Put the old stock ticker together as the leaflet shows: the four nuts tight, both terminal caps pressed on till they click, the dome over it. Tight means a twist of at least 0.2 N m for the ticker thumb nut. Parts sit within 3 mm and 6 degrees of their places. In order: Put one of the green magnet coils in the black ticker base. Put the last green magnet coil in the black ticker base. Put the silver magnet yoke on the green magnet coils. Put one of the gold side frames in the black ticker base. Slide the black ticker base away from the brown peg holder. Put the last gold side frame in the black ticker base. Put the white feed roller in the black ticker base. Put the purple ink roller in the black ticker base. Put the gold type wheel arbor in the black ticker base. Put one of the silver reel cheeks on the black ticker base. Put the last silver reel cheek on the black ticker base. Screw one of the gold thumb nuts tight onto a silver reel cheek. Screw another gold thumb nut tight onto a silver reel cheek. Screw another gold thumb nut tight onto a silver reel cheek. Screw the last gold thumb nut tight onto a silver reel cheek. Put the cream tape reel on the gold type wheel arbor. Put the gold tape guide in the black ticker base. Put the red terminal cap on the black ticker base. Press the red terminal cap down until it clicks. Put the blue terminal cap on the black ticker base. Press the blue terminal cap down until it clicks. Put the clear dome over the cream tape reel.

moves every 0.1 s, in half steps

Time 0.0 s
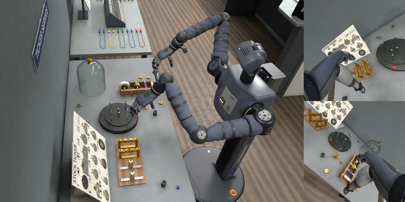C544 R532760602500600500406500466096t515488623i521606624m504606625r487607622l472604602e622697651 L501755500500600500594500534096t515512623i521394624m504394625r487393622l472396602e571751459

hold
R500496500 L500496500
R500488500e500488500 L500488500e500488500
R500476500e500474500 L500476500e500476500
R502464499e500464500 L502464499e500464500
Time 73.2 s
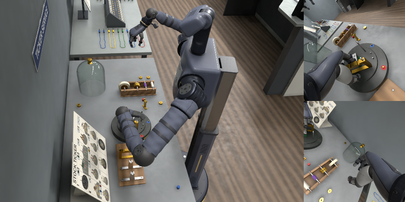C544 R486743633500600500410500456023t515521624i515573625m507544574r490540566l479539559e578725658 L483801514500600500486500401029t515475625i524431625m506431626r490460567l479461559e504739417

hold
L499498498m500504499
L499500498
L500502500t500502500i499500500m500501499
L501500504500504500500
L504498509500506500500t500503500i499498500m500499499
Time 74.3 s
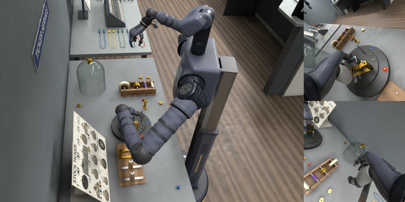C544 R486743633500600500410500456023t515521624i515573625m507544574r490540566l479539559e578725658 L484800517500600500479500402035t515478625i524428625m506428625r490460567l479461559e502740420

L503474501
L502466499
L500460500
L498458501
L500458500
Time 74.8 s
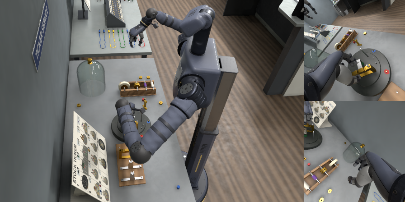C544 R486743633500600500410500456023t515521624i515573625m507544574r490540566l479539559e578725658 L484791517500600500479500402036t515479625i524428625m506428625r490460567l479461559e501737419

L499466498
L499476498
L502490499
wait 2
L500500500i500499500
Lt515494500i500489501m500495501r500500501
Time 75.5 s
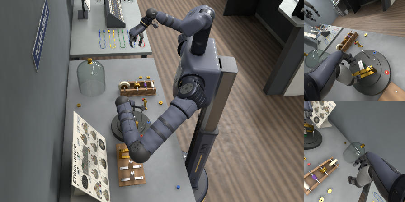C544 R486743633500600500410500456023t515521624i515573625m507544574r490540566l479539559e578725658 L485786517500600500479500402036t515479625i524428625m506428625r490460567l479461559e500735419

Lt540475493i502467497m500478503r500500516l500502505
Lt551455477i502446484m499444495r497473548l497494528
Lt536440461i502448477m498431479r491422546l488460544
Lt502439455i501464476m498447475r493402515l476426525
Lt488461471i500484486r496425483l483426498
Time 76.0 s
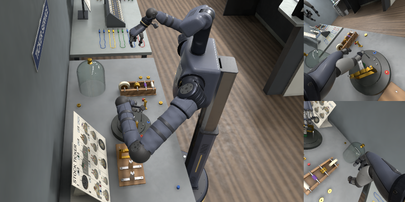C544 R486743633500600500410500456023t515521624i515573625m507544574r490540566l479539559e578725658 L485786517500600500479500402040t572415587i527364605m505355611r482389620l463425605e500735419

Lt488483487i500497497m500496496r501477488l494462489
Lt495498500i499517513m500508507r501497497l500489492
Lt500510511i496569517m500553522r501522513l501506505
Lt494522520i494594484m500598498r504574508l508542512
Lt482531522i496573450m501595456r507596470l518575491
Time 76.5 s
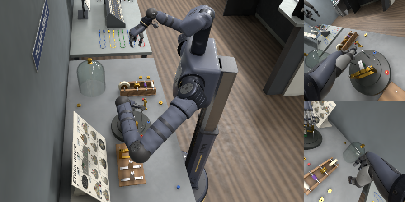C544 R486743633500600500410500456023t515521624i515573625m507544574r490540566l479539559e578725658 L485786517500600500479500402000t557408587i523429615m503407626r484393619l461397600e500735419

Lt478523514i497530452m502554442r506569444l518567459
Lt485515507m501513463r503525450l516531452
Lt493504501i500500494l505505474
Lt498504501i500499495m500500494r500500494l500498493
Lm500499495r500499495l500499496
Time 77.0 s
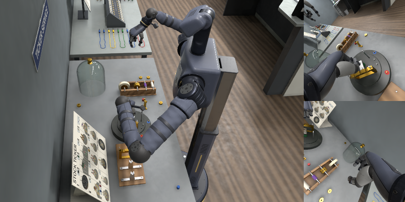C544 R486743633500600500410500456023t515521624i515573625m507544574r490540566l479539559e578725658 L485786517500600500479500402000t536432601i520458565m505461568r490463562l479463558e500735419

L506502500500496500500t499503501r500499497l500499497
L514506499501488497500
L526510494502480495500t499501500
L534514493502474495500
L536516492502472495500
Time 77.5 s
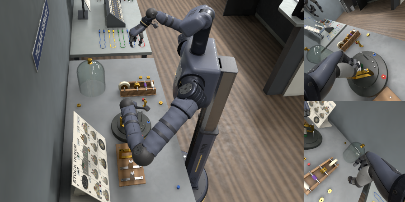C544 R486743633500600500410500456023t515521624i515573625m507544574r490540566l479539559e578725658 L490788516503600501493501400000t535435602i520458563m505460564r490462559l478462555e504736415

L536516494501472493500
L536516494501470493500
L536514494502470495500
L536514492502472495500
L536516492504472494500
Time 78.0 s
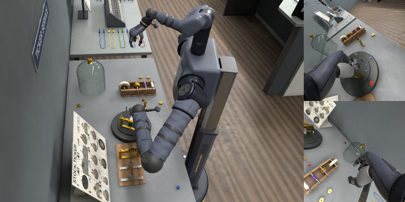C544 R486743633500600500410500456023t515521624i515573625m507544574r490540566l479539559e578725658 L499792515508600504518503402000t535435602i520458563m505460564r490462559l478462555e515740410

L536516492504470494500
L536516494501470493500
L536516494501470493500
L536516494502470495500
L538516491502472495500
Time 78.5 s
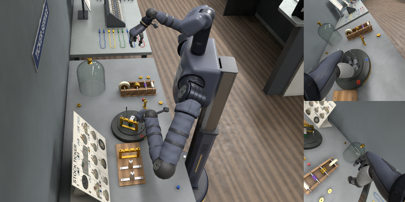C544 R486743633500600500410500456023t515521624i515573625m507544574r490540566l479539559e578725658 L510797513512599510548503412000t535435602i520458563m505460564r490462559l478462555e528745407

L538516491502472495500e546512492
L536516492501470493500
L536516494501470493500
L537522496502472495500
L537530496502474495500
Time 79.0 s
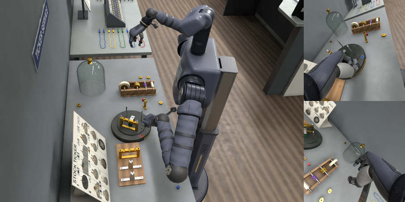C544 R486743633500600500410500456023t515521624i515573625m507544574r490540566l479539559e578725658 L520802511515598516570501429000t535435602i520458563m505460564r490462559l478462555e542749406

L532546498500478496500
L525562503501486497500
L518568508
L512566508500498500500
R500500500 L509560507
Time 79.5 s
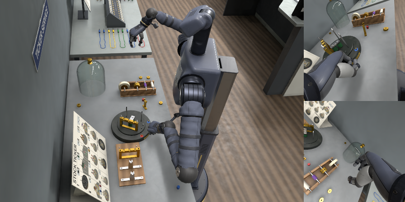C544 R486743633500600500410500456023t515521624i515573625m507544574r490540566l479539559e578725658 L526818512515597519578500438000t535435602i520458563m505460564r490462559l478462555e553755410

L506552504
L501542504
L495532504
L489518504e486508508
L482506509e480506508
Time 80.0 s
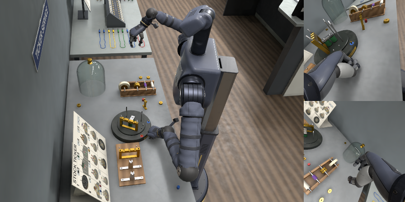C544 R486743633500600500410500456023t515521624i515573625m507544574r490540566l479539559e578725658 L526828513515597519578500438000t535435602i520458563m505460564r490462559l478462555e553758413

L481500512e482508509
L481498512e485508510
L479498517e486512514
L473498524
L470498532m500499502
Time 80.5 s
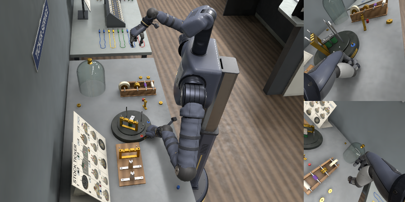C544 R487742632499600500410499456023t515521624i515573625m507544574r490540566l479539559e578725658 L524828515514597519579501439000t535435602i520458563m506462560r491463557l478462555e552760415

L464498540m500498503r499499502
L461498543m500497505r499499502
L460498544
L462498539m499497506r499498503
L466500533m499497506r499498504
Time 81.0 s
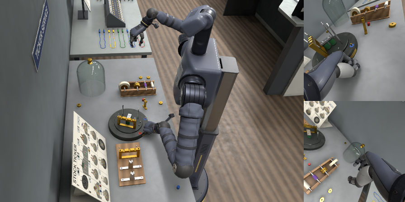C544 R486742633499600500410499456023t515521624i515573625m507544574r490540566l479539559e578725658 L519828523513597520580502439000t535435602i520458563m506461560r490464555l478462555e549765421

L467500530m499497506
L465500531m500497506r500498505
L463500536m500496506l500501500
L458500541m500496507r500498506
L456500541r499497506
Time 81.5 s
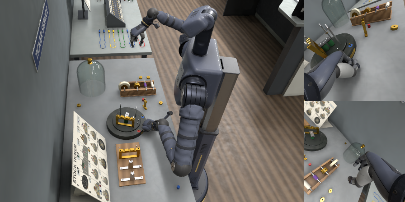C544 R487742632499600500410499456023t515521624i515573625m507544574r490540566l479539559e578725658 L517828528512597521580503440000t535435602i520458563m506460562r490463556l478463554e548768426

L457500537m499496507r499497506
L470500521r499496506
hold
Lm500497504
Lr500497505
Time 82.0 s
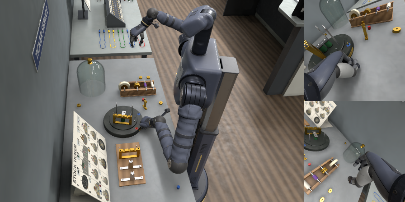C544 R487742633499600500410499456023t515521624i515573625m507544574r490540566l479539559e578725658 L514828532513597520579502439000t535435602i520458563m505457568r489462559l478463555e545770430

L478500509
L474500517m500499502r501498504
L469500525m500499501l500499500
L464500534m500500501
L462500539r499498504
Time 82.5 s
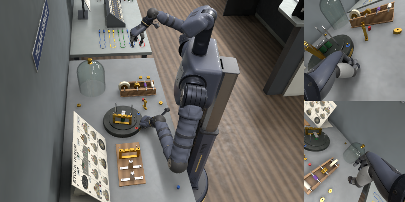C544 R487742632499600500410499456023t515521624i515573625m507544574r490540566l479539559e578725658 L513828534512597520580502440000t535435602i520458563m505458567r491462558l478462555e544771432

L461500542m500500501r499498505
L459500542e446508532
L462500539m500501498r499498505
L468500534m500502497
L472500533l500500502
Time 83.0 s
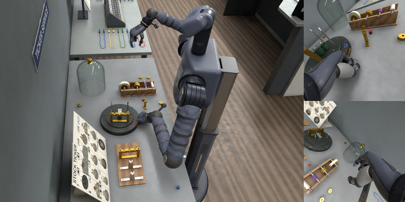C544 R486742633499600500410500456023t515521624i515573625m507544574r490540566l479539559e578725658 L509828542512597520580502440000t535435602i520458563m505459566r491462559l478463553e540774439

L472500533m500501498r499498504
L469500536r498498504
L468500534l501499502
L480498521
L497494503
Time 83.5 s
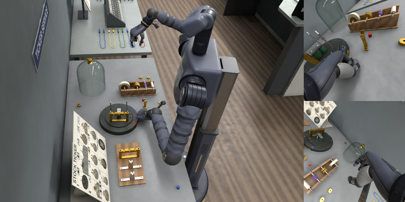C544 R487742633499600500410499456023t515521624i515573625m507544574r490540566l479539559e578725658 L508828547512597520581502441000t535435602i520458563m505460564r489462560l479463553e539776444

L513484484496512495500r500498503l500499503
L525474466495514498500r500498502l500499502
L527462448494518502500r501501498l500499500
R503498497 L520452438492520507500r501502496l500500499
L510452434490520508500e476458434
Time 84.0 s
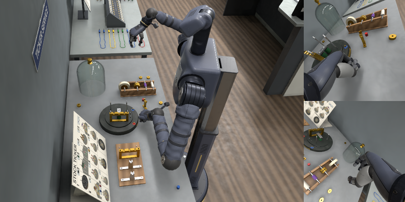C544 R486743633500600500410500456023t515521624i515573625m507544574r490540566l479539559e578725658 L512821538512598515574501433000t535435602i520458563m505460564r490461562l478462555e538770432

L502458430488520509500r500500499e473452433
L494464427491520510500r500500499e477446432
L492468426491520510500
R502498499 L491472428490520508500
L491474435490518508500
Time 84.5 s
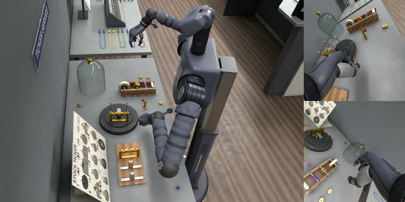C544 R486743633500600500410500456023t515521624i515573625m507544574r490540566l479539559e578725658 L511809516503600503558501419000t535435602i520458563m505460564r490462559l478462555e532755414

L493480451494514507500
L496488469495508504500
L499496486498504501500
L500500496
hold
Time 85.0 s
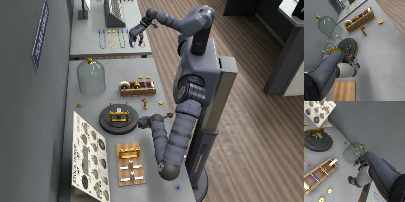C544 R486743633500600500410500456023t515521624i515573625m507544574r490540566l479539559e578725658 L510806508500600500552500415000t535435602i520458563m505460564r490462559l478462555e532748407

hold
Lt500501502i500502504m500500501
Lt499512512i500506525m500501512
Lt494539523i501489552m500490540r500500502l500500501
Lt486557521i504450557m500459556r500500503l500499503
Lt484554510i506433536m501436545r500498506l501499503
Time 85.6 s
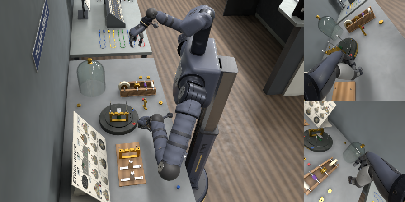C544 R486743633500600500410500456023t515521624i515573625m507544574r490540566l479539559e578725658 L510806508500600500552500415006t530470624i521447617m505451605r490462560l478462556e532748408

Lt487541499i502451508m501445520l501500502
Lt492522497i500480498m501470503r500498504l501499503
Lt495512497i499492498m500490499l500500501
Ll500499501
hold
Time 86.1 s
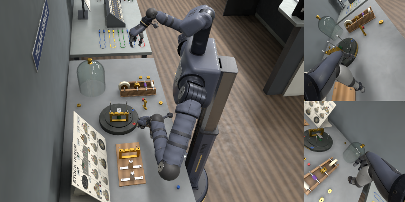C544 R486743633500600500410500456023t515521624i515573625m507544574r490540566l479539559e578725658 L510806508500600500552500415096t515512623i524395624m506394625r490460566l478461559e532748408

L499492498t500491501i500511501m500509500
L499478496t500483501i500512501m500513500
L487472479498506501500i500512500m500513500
L470476452500514500500t500488500i500510499m500512500
R500500500 L456480429500520500500t500486500i500512500m500512500
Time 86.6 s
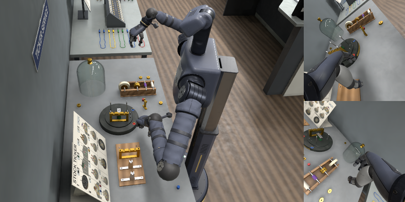C544 R486743633500600500410500456023t515521624i515573625m507544574r490540566l479539559e578725658 L507801503500600500548500412070t515495624i524410625m506410625r490460566l479461559e530740403

L451480416500524500500t500485500i500513500m500512500
L450478412500526500500t500487500i500513500m500512500
L448476413500524500500t500490500i500512500m500512500
L450476419499522498500t500502500i500501500m500501500
L455480425499520498500t500495499i500503499m500502499r500500499
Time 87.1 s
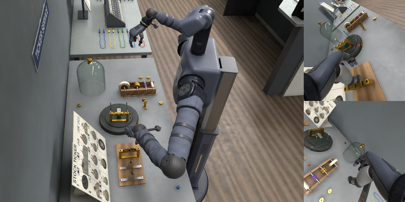C544 R486743633500600500410500456023t515521624i515573625m507544574r490540566l479539559e578725658 L493795480500600499527499404036t515478624i524428625m506427625r490460566l479461559e532716392

L464484441502518499500t500499500i500504500m500503500r499500500
L476488462502512499500t500497500i500504500r500500501
L488492481500506500500t500498501i500503501m500504501r500500501
L497498493t500496500i500501500m500501500r501500500
Lt501487497i499506499m500505498r500500497l500500498
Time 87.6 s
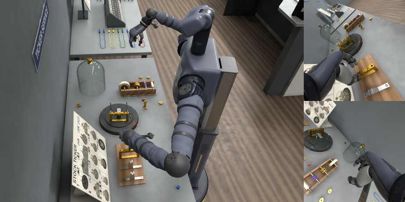C544 R486743633500600500410500456023t515521624i515573625m507544574r490540566l479539559e578725658 L487792470499600500518500402029t515475625i524431626m506430625r490460566l478461559e534711391

Lt500499500i500501500m500501500r500500499l501500500
Li500499500r500500501
Ll500500501
Lr500500501
L501508502
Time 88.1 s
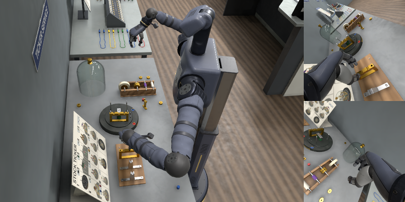C544 R486743633500600500410500456023t515521624i515573625m507544574r490540566l479539559e578725658 L487793470500600500518500402027t515474624i524432625m506431625r490460566l479461559e534711391

L501524502t500501500
L500540500
L500550500500502500500
L500548500
L502540499
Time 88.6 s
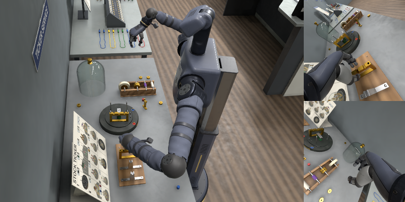C544 R486743633500600500410500456023t515521624i515573625m507544574r490540566l479539559e578725658 L487802470500600500517500401028t515475624i524432625m506431625r490460566l478461559e531716392

L500524500
L500510500
hold
hold
Lt500495500i500504500m500505500
hold
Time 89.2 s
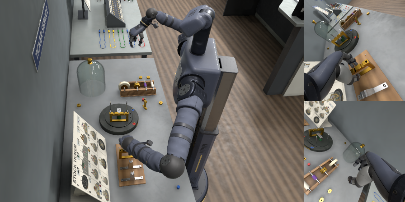C544 R486743633500600500410500456023t515521624i515573625m507544574r490540566l479539559e578725658 L487806470500600500517500401026t515474624i524433625m506432625r490460566l478461559e531718393

Lt500495500i500504500m500505500
Lt500496500i500504500m500505500
Lt500496500i500504500m500505500
Lt500496500i500504500m500505500
Lt500495500i500505500m500505500
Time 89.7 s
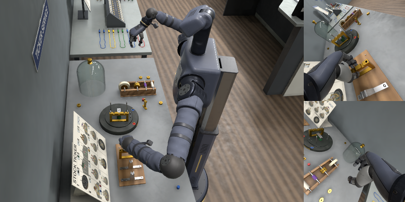C544 R486743633500600500410500456023t515521624i515573625m507544574r490540566l479539559e578725658 L487806470500600500517500401012t515467625i524439625m506440626r490460566l478461559e531718393

Lt500500499i500505500m500500499
Lt500495498i500501499m500503498
Lt501486496i499504498m500507497r500500498l501500499
Lt502478493i498508497m500510496r500500497l501500497
Lt502477491i498510496m499512495
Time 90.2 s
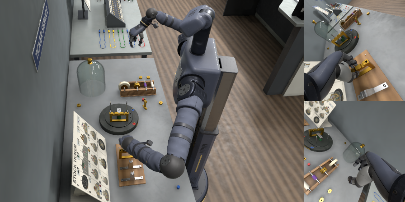C544 R486743633500600500410500456023t515521624i515573625m507544574r490540566l479539559e578725658 L487806470500600500517500401009t515465624i524441625m506441625r490460565l479461558e531718393

Li498511496r500500497l501500497
Lr500500497
Ll500500498
L500494500r500500497l500500498
L500482500
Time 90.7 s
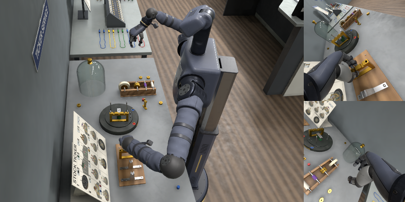C544 R486743633500600500410500456023t515521624i515573625m507544574r490540566l479539559e578725658 L487806470500600500517500401008t515465624i523441625m505441626r491460560l479461554e531718393

L500462500r500500497l500499498
L500442500
L499422509
L494408522r499499499l500499499
L486418546
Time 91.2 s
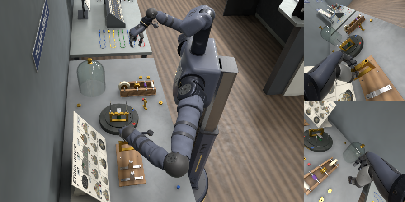C544 R486742633500600500410500456023t515521624i515573625m507544574r490540566l479539559e578725658 L486787473499600500517500401008t515465624i523441625m505441626r490460557l479459552e533711391

L479444577502502499500e444522522
L474462597r500499499l500499499e420536536
L470470603500502500500
L471472604500502500500
L473472604500502500500m500512494r500498499
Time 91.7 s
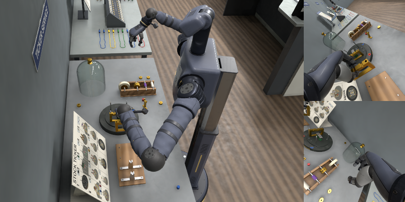C544 R486743633500600500410500456023t515521624i515573625m507544574r490540566l479539559e578725658 L478778500500600500515500401008t515465624i523441625m505441626r490459556l478458551e513721401

L472472602500502500500
L472472602501502502500
L472474602501502502500
L472474602e427508592
L473472604501504502500e432500594
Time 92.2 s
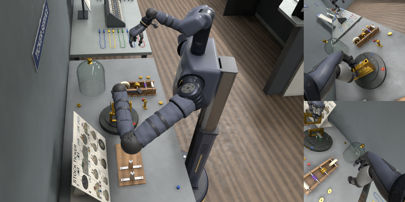C544 R486743633500600500410500456023t515521624i515573625m507544574r490540566l479539559e578725658 L471771529500600500513500401008t515465624i523441625m506441626r490457556l478458551e491728424

L474472603e440498597
L476480596500502500500e453500592
L477498587e467504584
L482514563501502502500e481508561
L492526529
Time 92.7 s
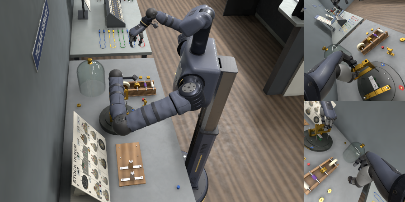C544 R486743634500600500410500456023t515521624i515573625m507544574r490540566l479539559e578725658 L465771551500600499511499401008t515465624i523441625m506441626r490457556l478458551e480728448

L500524504
L501510497
hold
hold
hold
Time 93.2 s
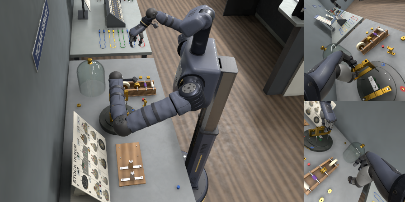C544 R486743633500600500410500456023t515521624i515573625m507544574r490540566l479539559e578725658 L465774551499600500511500401008t515465624i523441625m506441626r490457556l478458551e480730449

L502500499
L501504497503500501500
L501508497504502500500
L501508497504504500500
L500508500
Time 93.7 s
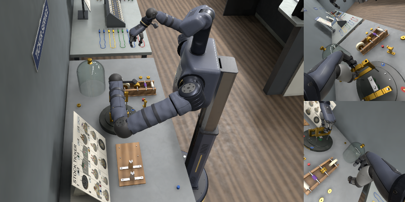C544 R486743633500600500410500456023t515521624i515573625m507544574r490540566l479539559e578725658 L465776551499600502509502400008t515465624i523441625m506441626r490457556l478458551e481732448

L500508500
L500508500
L502508499
L502508499
L502506499
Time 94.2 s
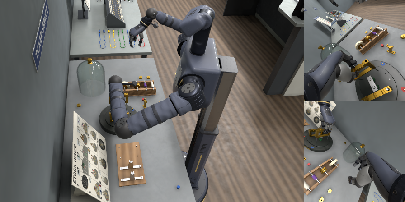C544 R486743633500600500410500456023t515521624i515573625m507544574r490540566l479539559e578725658 L465779551499600502509502400008t515465624i523441625m506441626r490457556l478458551e482733448

hold
hold
hold
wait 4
R504490499t500504500i500496500 L502508499
R509486496500502500500 L502522499
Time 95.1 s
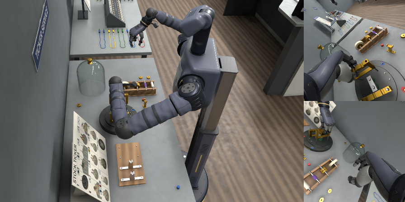C544 R486741633500600500410500456020t515522624i515571625m507544574r490540566l479539559e578725658 L465781551499600502509502400008t515465624i523441625m506441626r490457556l478458551e482734448

R523520488500506500500t500501500i500500501 L502532499
R537562481500510500500t500506499i500495499m500500499r500500499l500500499 L500534500
R546584475500514500500t500502500i500498500m499500500r500501500l501500500 L502534499
R552590473500514500500t501508499i501492499m500500499r500501498l500500499e573552445 L502534499
R552592475500514500500t500498501i500501501m500500501r500500501l500500501e579544438 L502536499
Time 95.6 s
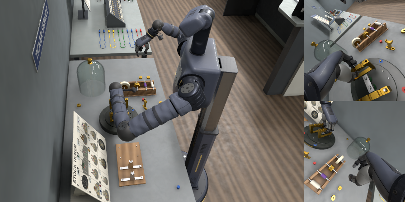C544 R497760627500600500406500466011t516529624i516566625m506544573r490541565l479539559e591737649 L465792551499600502509502400008t515465624i523441625m506441626r490457556l478458551e484739449

R550592475500514500500 L502534499
R550590474500514500500 L501528497
R550590474500514500500 L501522497
R552592473502514499500 L500514500
R550592474502514499500 L500510500t501484495i499509497m500509496
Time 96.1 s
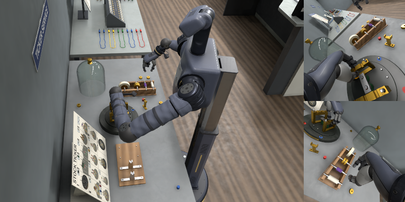C544 R509783621500600500402500478016t515525625i515569626m506544574r490540566l478539560e611746627 L465798551499600502509502400008t515465624i523441625m506441626r490457556l478458551e486742450

R547588477500514500500 L500504500t500495499i500503499m500503499
R541584479500512500500 L500498500t500501500i500499500m500499500
R527568487500508500500 L502482499t500501500i500497500m499498500
R512548493 L501464497t500499500i499500500m500500499
R504526499 L503448486t500500499i500499500m500500499e490470480
